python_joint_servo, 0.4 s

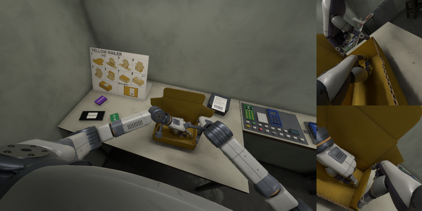R joints 23 30 -51 120 9 -84 56, 460 -84 946, 0 6 -100, 100 5 1, 73, tips 15 -14 122, 16 106 124, 6 44 74, -10 40 66, -22 39 59. L joints 26 27 -53 92 69 -49 -45, 453 -5 860, 4 -20 -98, -18 96 -21, 0, tips 32 -78 94, 29 -110 121, 5 -40 64, -10 -38 59, -22 -37 54. Torso joints 829. Head 18 52. Camera 116 23 1534, 59 19 -79, 31 -95 0
right.servo_j([0.397, 0.519, -0.890, 2.099, 0.155, -1.472, 0.978])
right.gripper.move(0.073)
right.move_thumb(0.015, -0.014, 0.122)
right.move_index(0.016, 0.106, 0.124)
right.move_middle(0.006, 0.044, 0.074)
right.move_ring(-0.010, 0.040, 0.066)
right.move_little(-0.022, 0.039, 0.059)
left.servo_j([0.451, 0.463, -0.926, 1.604, 1.197, -0.852, -0.787])
left.gripper.move(0.000)
left.move_thumb(0.032, -0.078, 0.094)
left.move_index(0.029, -0.110, 0.121)
left.move_middle(0.005, -0.040, 0.064)
left.move_ring(-0.010, -0.038, 0.059)
left.move_little(-0.022, -0.037, 0.054)
torso.move(0.829)
head.move(0.315, 0.909)

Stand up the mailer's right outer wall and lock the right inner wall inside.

right.servo_j([0.378, 0.516, -0.910, 2.060, 0.131, -1.432, 0.982])
right.gripper.move(0.058)
right.move_thumb(0.020, 0.005, 0.127)
right.move_index(0.018, 0.101, 0.126)
right.move_middle(0.007, 0.044, 0.074)
right.move_ring(-0.010, 0.041, 0.066)
right.move_little(-0.021, 0.039, 0.059)
left.servo_j([0.462, 0.455, -0.924, 1.576, 1.217, -0.855, -0.807])
left.move_ring(-0.010, -0.038, 0.058)
torso.move(0.828)
